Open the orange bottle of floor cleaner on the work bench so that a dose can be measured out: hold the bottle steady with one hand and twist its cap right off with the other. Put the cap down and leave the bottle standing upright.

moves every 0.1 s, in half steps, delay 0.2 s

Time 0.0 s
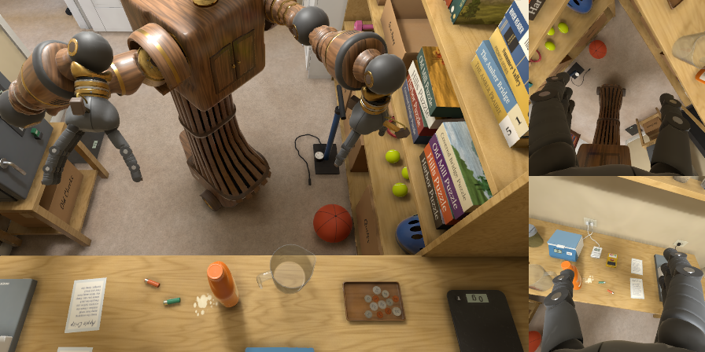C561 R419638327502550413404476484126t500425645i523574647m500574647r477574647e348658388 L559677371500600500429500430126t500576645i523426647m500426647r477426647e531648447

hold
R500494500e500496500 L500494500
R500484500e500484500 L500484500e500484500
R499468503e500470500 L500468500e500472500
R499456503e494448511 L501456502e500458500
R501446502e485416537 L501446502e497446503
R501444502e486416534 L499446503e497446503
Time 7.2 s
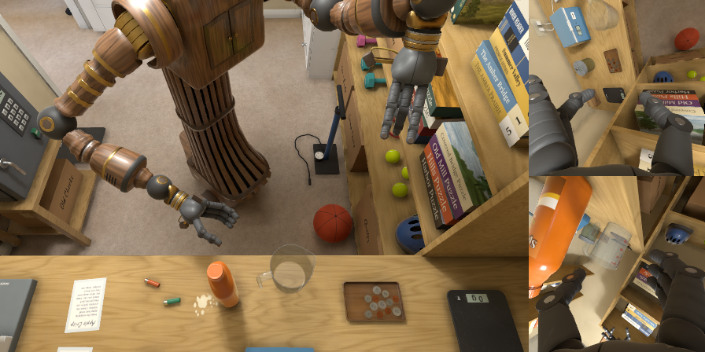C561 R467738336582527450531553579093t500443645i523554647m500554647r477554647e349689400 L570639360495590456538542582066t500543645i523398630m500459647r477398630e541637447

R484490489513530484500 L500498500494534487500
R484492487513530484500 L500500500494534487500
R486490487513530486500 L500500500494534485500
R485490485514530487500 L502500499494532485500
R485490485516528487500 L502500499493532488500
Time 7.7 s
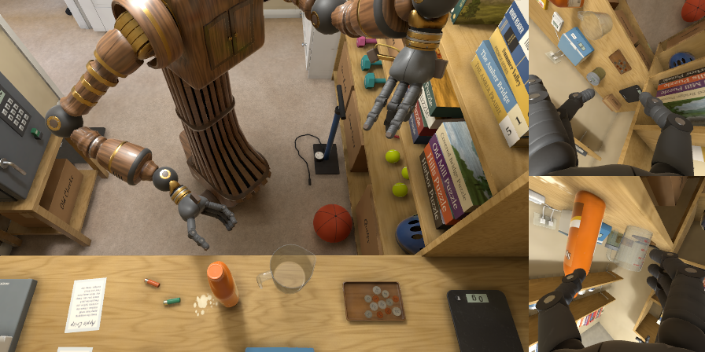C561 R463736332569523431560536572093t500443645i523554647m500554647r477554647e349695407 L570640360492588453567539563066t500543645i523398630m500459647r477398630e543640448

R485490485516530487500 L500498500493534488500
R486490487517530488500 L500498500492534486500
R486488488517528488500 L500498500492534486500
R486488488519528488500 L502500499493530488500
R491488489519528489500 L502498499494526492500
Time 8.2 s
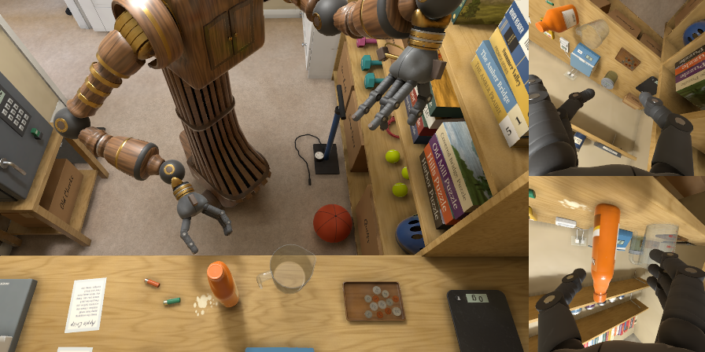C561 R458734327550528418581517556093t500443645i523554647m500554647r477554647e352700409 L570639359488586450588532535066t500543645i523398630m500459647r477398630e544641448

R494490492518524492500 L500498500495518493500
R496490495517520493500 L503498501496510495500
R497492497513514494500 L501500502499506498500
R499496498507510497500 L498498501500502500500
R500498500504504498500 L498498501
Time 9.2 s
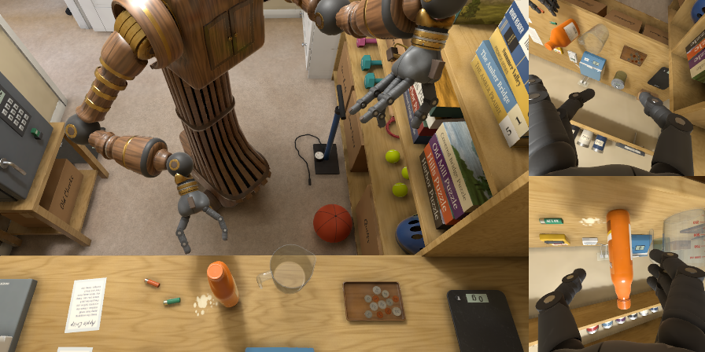C561 R456731325532541415593500536093t500444645i523554647m500554647r477554647e358706407 L571639359485585449596525513066t500543645i523398630m500459647r477398630e545641449

R528518458i500496500m500496500r500496500 L500502500489570459500
R530518448t500502500i500496500m500496500r500496500 L501500502489570459500
R529516442500502500500 L501498502486570458500
R526512439t500501500i500499500m500499500r500499500 L500500500486570458500
R522510440t500508500i500496500m500496500r500496500 L500498500488564462500
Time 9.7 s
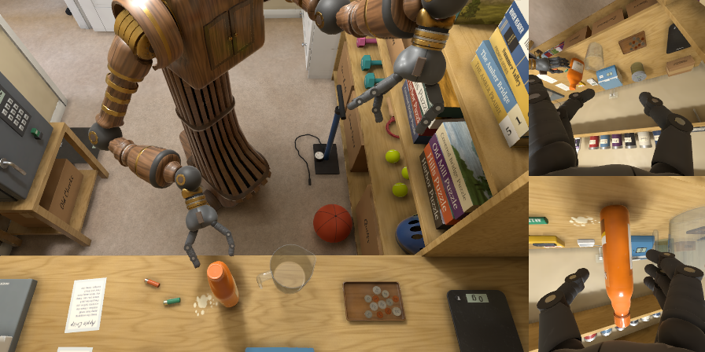C561 R463736314531541414594500534082t500449645i523549647m500549647r477549647e370717409 L571639359485585449585485450066t500543645i523398630m500459647r477398630e545641449

R519506448t500501500i500499500m500499500r500499500 L498498501492540475500
R513504460t500507500i500496500m500496500r500496500
R509500475t500502500i500496500m500496500r500496500
R505498487t500503500i500496500m500496500r500496500
R502498495t500502500
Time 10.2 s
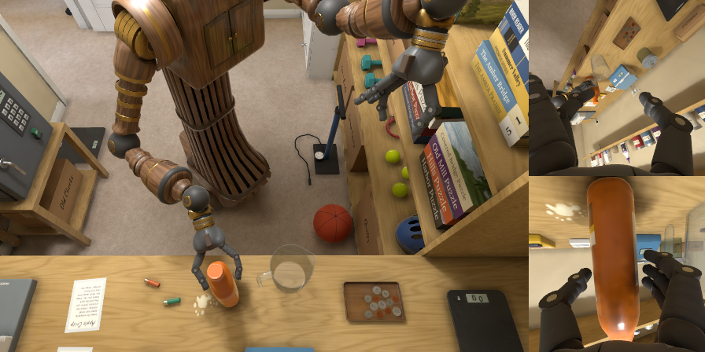C561 R468738300531541414594500534074t500453645i523546647m500546647r477546647e384723405 L571639359485584449555464425066t500543645i523398630m500459647r477398630e545642449

Rt500503500i500498500m500498500r500498500
Rt500512499i500493499m500493499r500493499
Rt500502500i500499500m500499500r500499500
Rt500509499i500494500m500494500r500494500
Rt500499500i500495500m500495500r500495500
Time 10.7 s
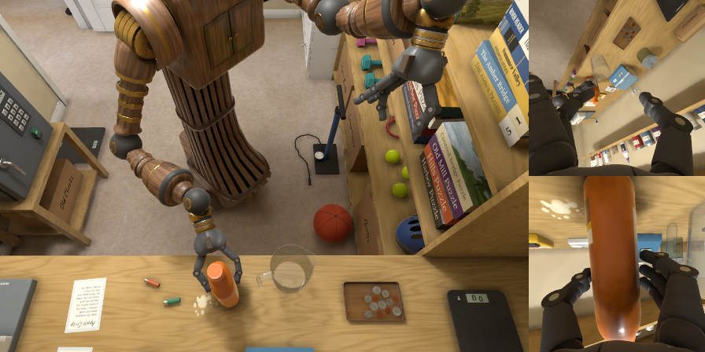C561 R468738298531541414594500534062t500460645i523539646m500539646r477539646e385723404 L571639359485584449556464425066t500543645i523398630m500459647r477398630e545641449

hold
Rt500499500i500495500m500500499r500500499
Rt500510499i500497500m500497500r500497500
Rt500519497i500494499m500493499r500493499
Rt500526494i500490498m500488498r500488498
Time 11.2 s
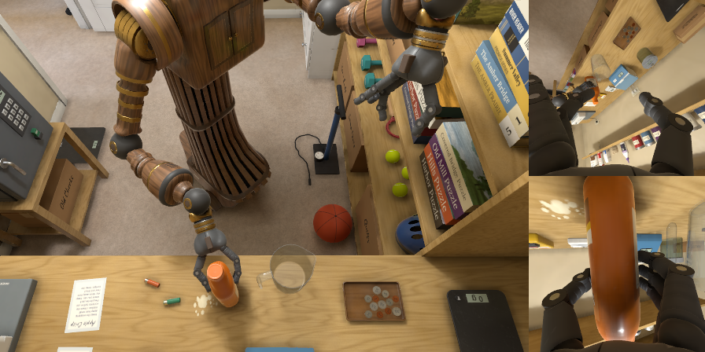C561 R469738298531541414594500534059t500460645i523535647m500537646r477537646e385723404 L571639359485584449556464425066t500543645i523398630m500459647r477398630e545641449

Rt500523494i500489498m500488498r500488498
Rt500524494i500487498m500486498r500486498
Rt500523494
hold
hold
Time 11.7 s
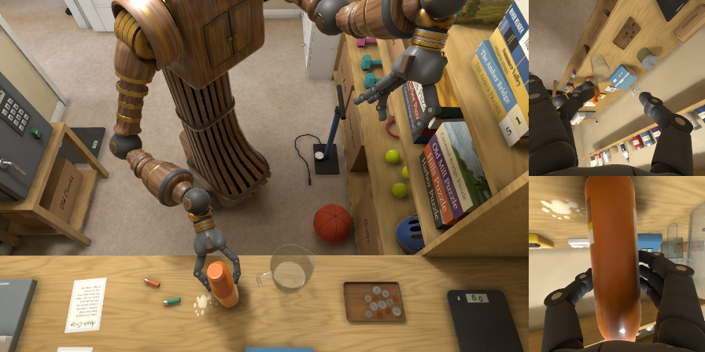C561 R468738298531541414594500534054t500464645i523535647m500536646r477535646e385723404 L570639359485584449556464425066t500543645i523398630m500459647r477398630e545641449

hold
hold
R501498502 L501498502
hold
hold
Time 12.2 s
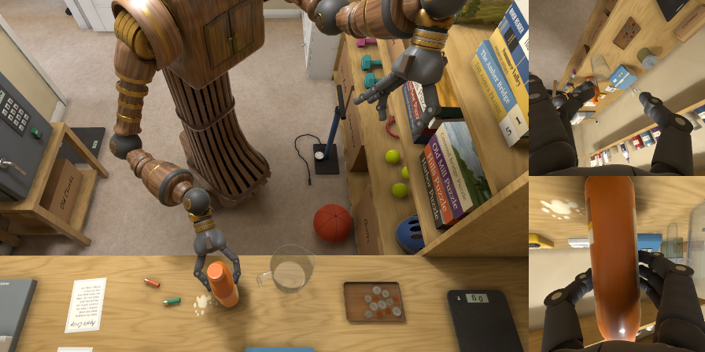C561 R468738298531541414594500534054t500464645i523535647m500536646r477535646e385723404 L570639359485584449556464425066t500543645i523398630m500459647r477398630e545641449

hold
R499490503
R501482506
R502468514498498501500 L499498503
R505458526498494501500
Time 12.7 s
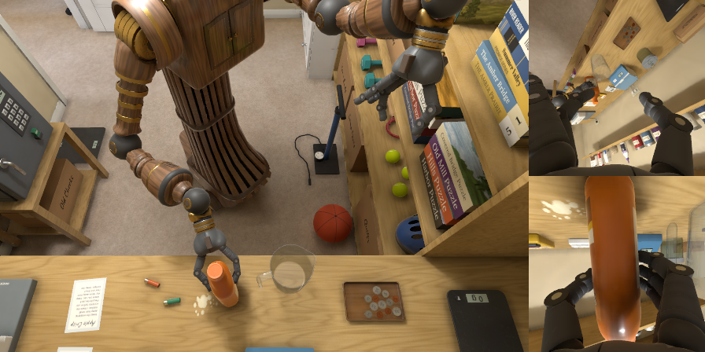C561 R468738299531541414594500534054t500464645i523535647m500536646r477535646e385723404 L571639359485584449556464425066t500543645i523398630m500459647r477398630e545641449

R512454547500488500500
R522460562500482500500
R535474572500476500500 L500502504502500499500
R547488578500470500500 L500508504504500498500
R556496580500468500500 L501514506506500499500
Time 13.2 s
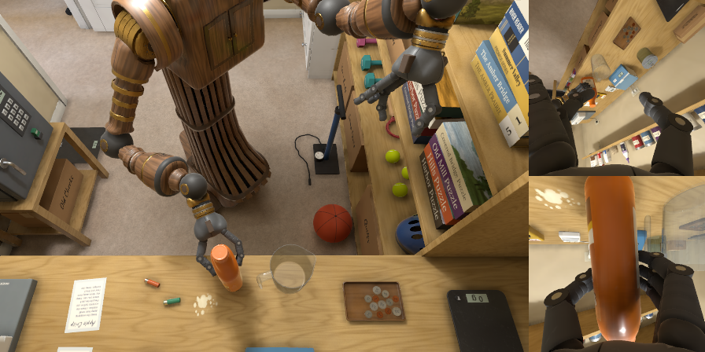C561 R472729309539542418590501544054t500464645i523535647m500536646r477535646e379720403 L571639359485585449556465425066t500543645i523398630m500459647r477398630e545641449

R563500580500468500500 L504522509509500501500
R567500576500468500500 L505528511511498500500
R572500571500468500500 L505536511513498499500
R578500564499468498500 L505546511517498499500
R581500557499470498500 L506552515519496498500
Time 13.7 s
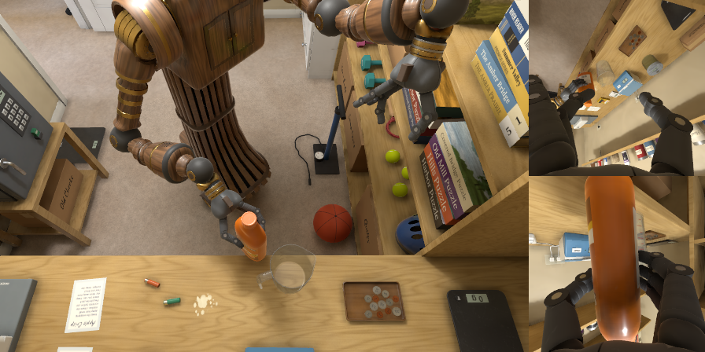C561 R489730331561542433573501568054t500464645i523535647m500536646r477535647e382726413 L571646361485589456556471423066t500543645i523398630m500459647r477398630e545642449

R585500551500470500500 L506554515519496498500
R590498546500470500500 L508556514521496498500
R591498544500470500500 L506556515520496496500
R592500541502470499500 L504554515519496494500
R591500539502470499500 L504556515519494494500
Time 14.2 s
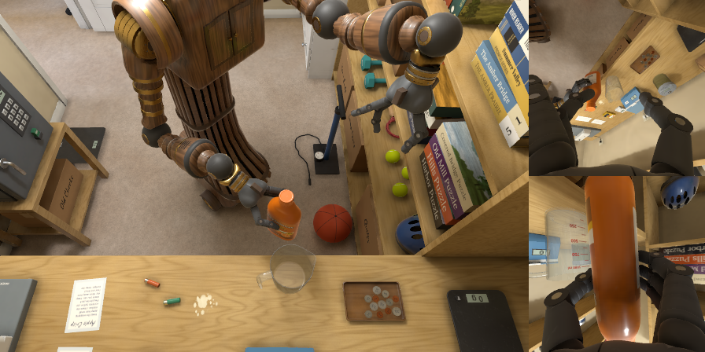C561 R513731345577542453552501586054t500464645i523535647m500536646r477535647e404735424 L574661364488595472558484420066t500543645i523398630m500459647r477398630e544643448

R591500539502468499500 L504556515519494494500
R591500539503466501500 L504556514518494492500
R593500538503466501500 L503552512518494490500
R592500537500466500500 L500546511516496491500
R590500537500466500500 L498540512512496493500
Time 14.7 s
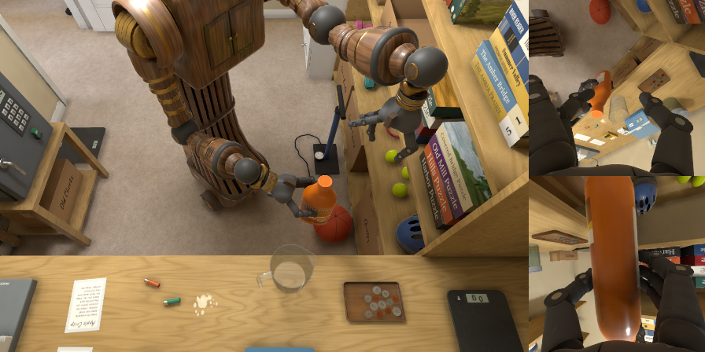C561 R539733356587543478524500597054t500464645i523535647m500536647r477535647e428736427 L575677368495599489562495422066t500543645i523398630m500459647r477398630e542647447

R590500537502466499500 L498532510510496493500
R589500536501466497500 L497526508508498494500
R581500531501470497500 L498514505505498496500
R566500526499476498500 L497508503503498497500
R545498518499482498500 L497502503
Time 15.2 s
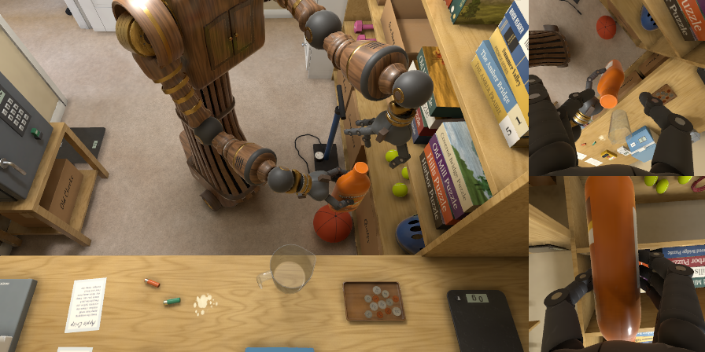C561 R565735366590543507492499600054t500464645i523535647m500536647r477535647e450729422 L576687370501600500564499423066t500543645i523398630m500459647r477398630e539650445

R527496512501488497500
R511494506
hold
hold
hold
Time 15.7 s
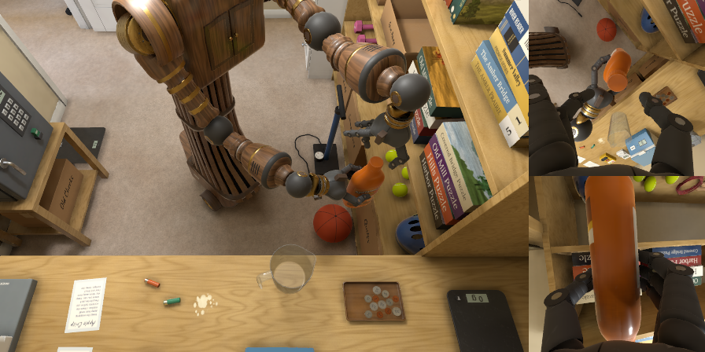C561 R575736370589541518480499598054t500464645i523535647m500536647r477535647e460723417 L576688370502600501565499424066t500543645i523398630m500459647r477398630e539651445

hold
hold
R496494500 L497496503
hold
hold
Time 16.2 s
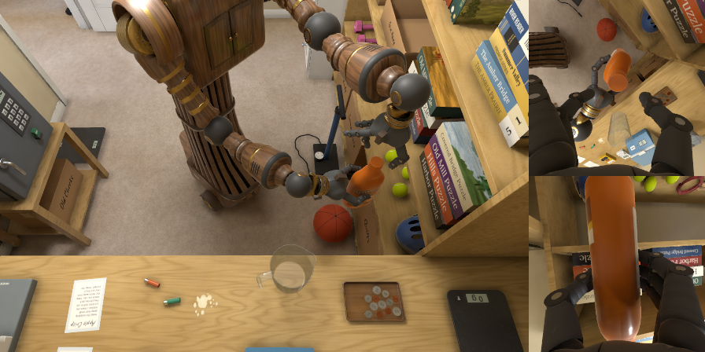C561 R575736370589541518480499598054t500464645i523535647m500536647r477535647e460723417 L576688370502600501565499424066t500543645i523398630m500459647r477398630e539651445

L496498502
hold
L497502503t500495500m500505500
L499510503
L501522502499500503500t500495500m500505500
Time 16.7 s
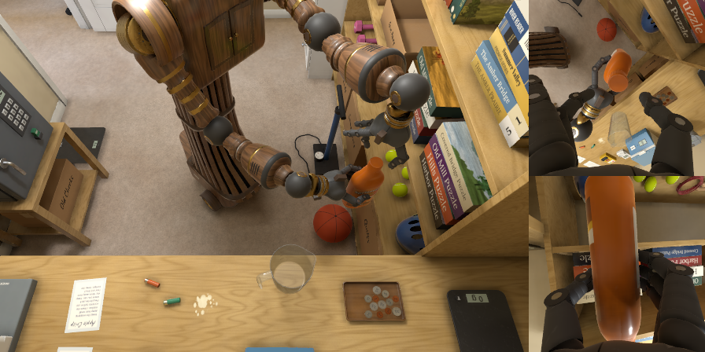C561 R574736370589541518480499598054t500464645i523535647m500536647r477535647e460723417 L576688370502600501565499424066t500543645i523398630m500459647r477398630e538651445

L503534503t500498500m500504500
L502540504499498503500t500491499i500501501m500513498r500501501
L499538503t500497500i500499499m500504500r500499499
R496494502 L499528503t500499500m500497500
L499518503t500502500
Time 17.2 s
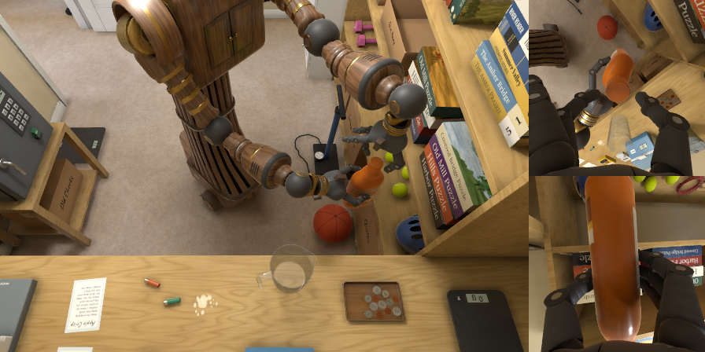C561 R575736370589541518480499598054t500464645i523535647m500536647r477535647e460723417 L576697370500600500565500424047t500536645i523399630m500470646r477399630e539656446

L497508503
L497502503
hold
Lt500496500m500504500
Lt500495500
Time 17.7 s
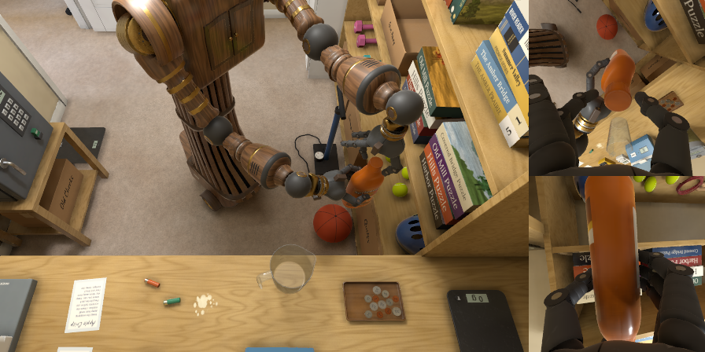C561 R574736370589541518480499598054t500464645i523535647m500536647r477535647e460723417 L576701371500600500565500424054t500536645i523399630m500465646r477399630e539660446

Lm500505500
Lt500495500m500505500
Lt500495500m500504500
L498498501t500495500m500504500
Lt500495500m500504500
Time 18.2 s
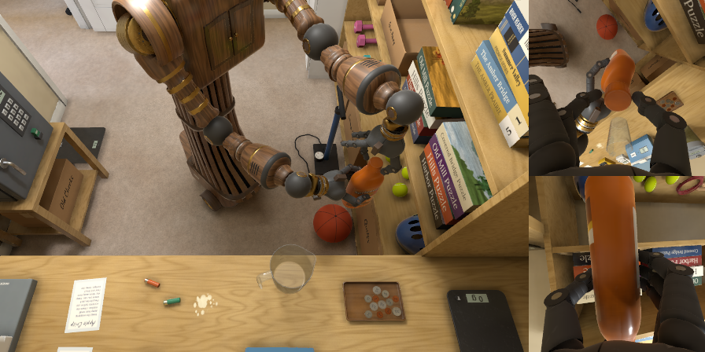C561 R574736370589541518480499598054t500464645i523535647m500536647r477535647e460723417 L576701370500600500565500424043t500531645i523399630m500471646r477399630e539660446

Lt500495500m500504500
Lt500501500m500501500
Lt500493498i500500499m500512497r500500499
Lt500484495i500503502m500524492r500503502
Lt500477491i500506505m500532486r500506505
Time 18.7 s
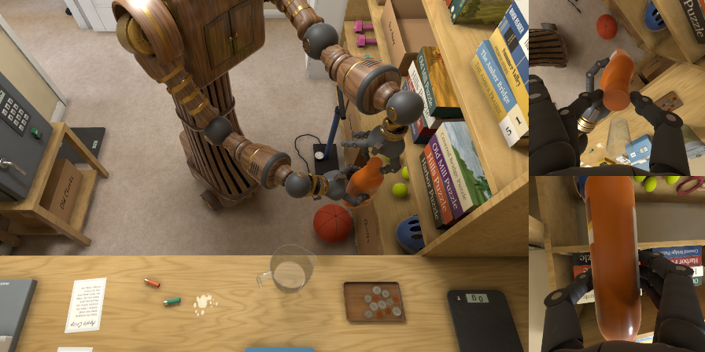C561 R574736370589541518480499598054t500464645i523535647m500536647r477535647e460723417 L576701370500600500565500424036t500528645i523399630m500474647r477399630e539659446

Li500506504r500506504
Lt500477492i500504503m500532486r500504503
Li500503502r500503502
hold
hold
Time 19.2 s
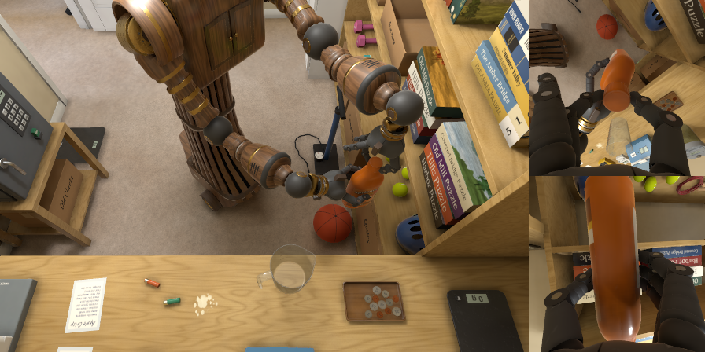C561 R574736370589541518480499598054t500464645i523535647m500536647r477535647e460723417 L576701370500600500565500424032t500526644i523410640m500476646r477410640e539659446

Li500499499r500499499
hold
R499494503
hold
hold
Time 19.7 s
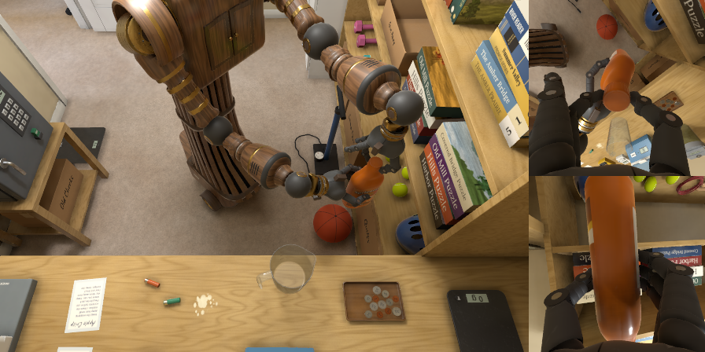C561 R574736370589541518480499598054t500464645i523535647m500536647r477535647e460723417 L576701370500600500565500424032t500526644i523415643m500476646r477415643e539659446

hold
R496492502 L497496503500458500500
L497496503500414500500
L498496501500398500500
L498496501500394500500
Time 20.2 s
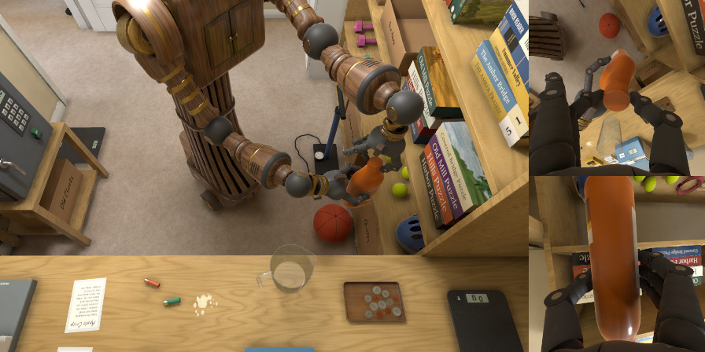C561 R574735370589541519480499598054t500464645i523534647m500536646r477535646e460723417 L576701370500600500580500440032t500526644i523416643m500476646r477416643e539659446

L499496503500394500500
L497496503500396500500
L497496503499396498500
L497496503499396498500
L498496501500396500500
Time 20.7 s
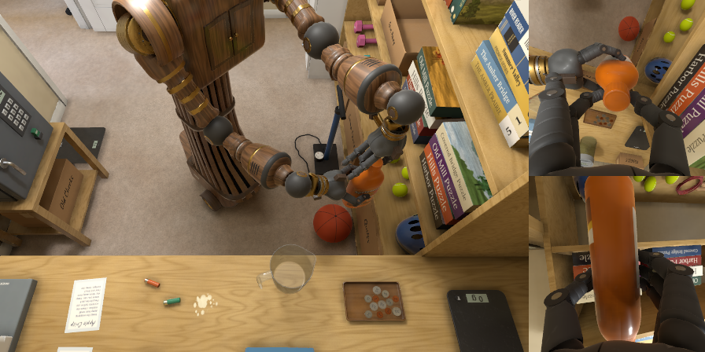C561 R574735370589541518480499598054t500464645i523534647m500536647r477535647e460723417 L576700370500600500594500533032t500526644i523416643m500476646r477416643e539659446

L498496501500398500500
L499496503500398500500
L497496503500396500500
L499494503500396500500
L496496502500396500500
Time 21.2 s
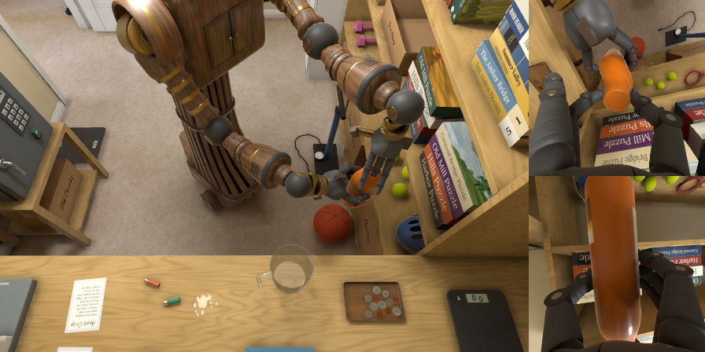C561 R574735370589541518480499598054t500464645i523534647m500536647r477535647e460723417 L576700370500600500525500597032t500526644i523416643m500476646r477416643e539659446

L497496503500396500500
L497496503500398500500
L499496503500398500500
L498494501500396500500
L498494501500396500500
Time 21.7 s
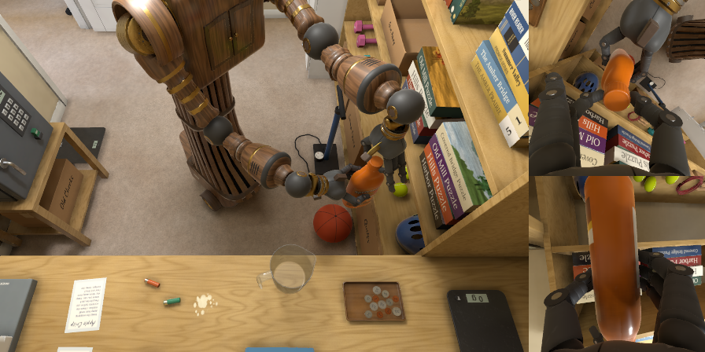C561 R574735370589541518480499598054t500464645i523534647m500536647r477535647e460723417 L576700370500600500434500575032t500526644i523416643m500476646r477416643e539659446

L497494503500398500500
L497494503500398500500
L496496502500396500500
L498494501500396500500
L499494503502396499500
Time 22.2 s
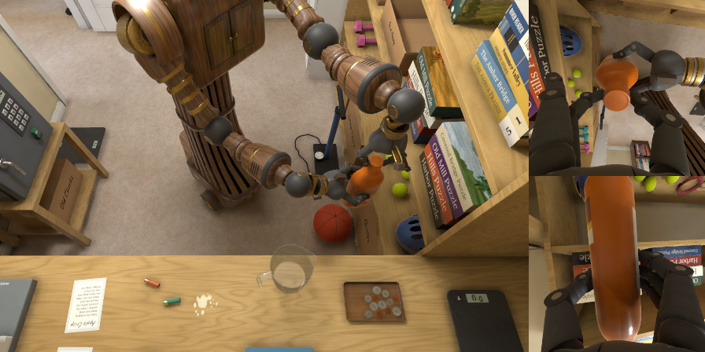C561 R574735370589541518480499598054t500464645i523534647m500536647r477535647e460723417 L576700370500600500401500487032t500526644i523416643m500476646r477416643e539659446

L497494503500396500500
L496494502500398500500
L497496503500398500500
L499496503500396500500
L499498503500396500500
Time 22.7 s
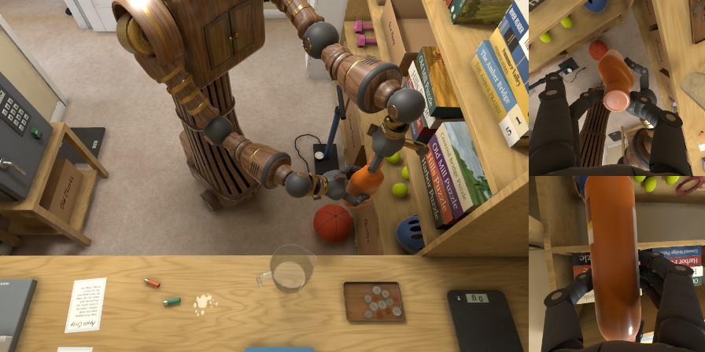C561 R574736370589541518480499598054t500464645i523534647m500536647r477535647e460723417 L576699370500600500456500410032t500526644i523416643m500476646r477416643e539658446

L499494503500424500500
L497492503500466500500
hold
hold
hold
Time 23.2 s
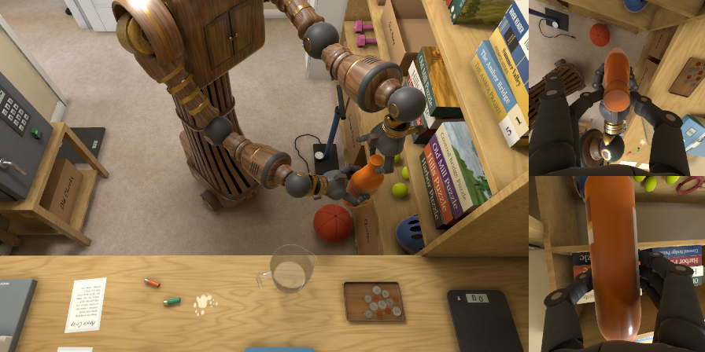C561 R574735370589541518480499598054t500464645i523534647m500536647r477535647e460723417 L576698370500600500519500402032t500526644i523416643m500476646r477416643e539659446

L498488501
L498478501
L497466503
R496494502 L497460503
R486496497499502498500 L497466503
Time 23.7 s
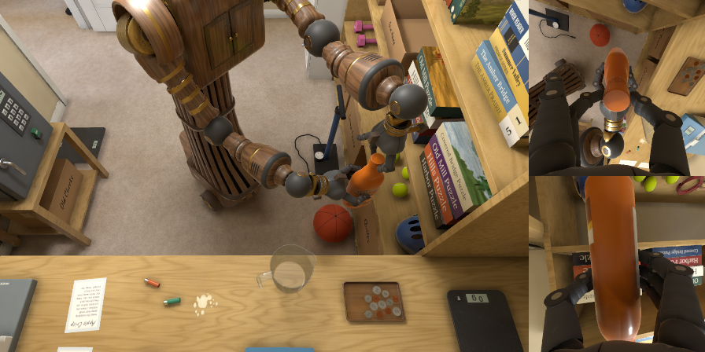C561 R574735370589541518480499598054t500464645i523534647m500536647r477535647e460723417 L576695370500600500519500402032t500526644i523416643m500476646r477416643e539657446

R473496492499508498500 L497476503
R452496486499514498500 L496486502
R435496480501520497500
R416496473501526497500
R407492466501530497500
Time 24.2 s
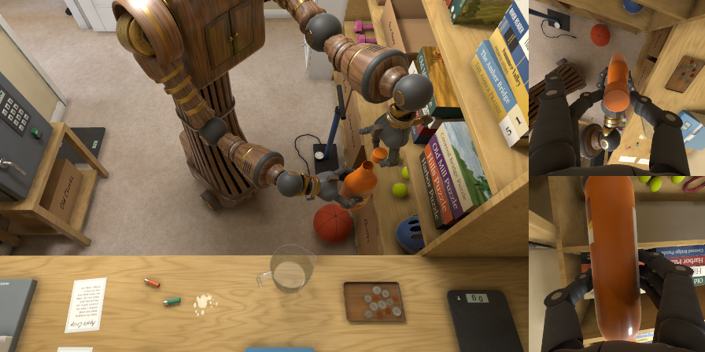C561 R567736367591541511488500599054t500464645i523535647m500536647r477535647e455726419 L576689370500600500519500402032t500526644i523416643m500476646r477416643e539652446

R404490465499532498500
R404488465499532498500 L499498503
R404484465499532498500
R404482465499534498500
R404480465499534498500
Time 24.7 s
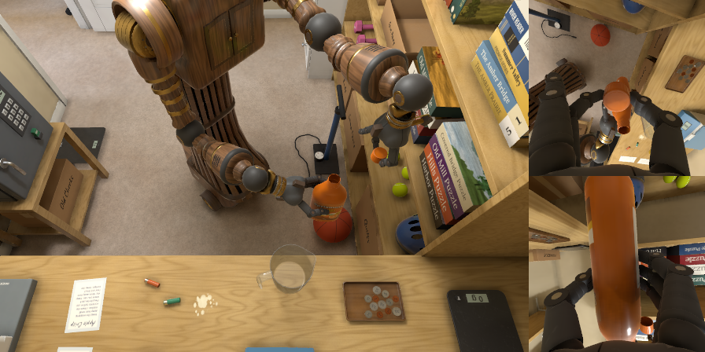C561 R542735357591540485517499599054t500464645i523535647m500536647r477535647e433735424 L576689370500600500519500402032t500526644i523416643m500476646r477416643e539652446

R404480465500534500500
R406480464500532500500
R406482464500532500500
R405482462500534500500
R406484460501534502500
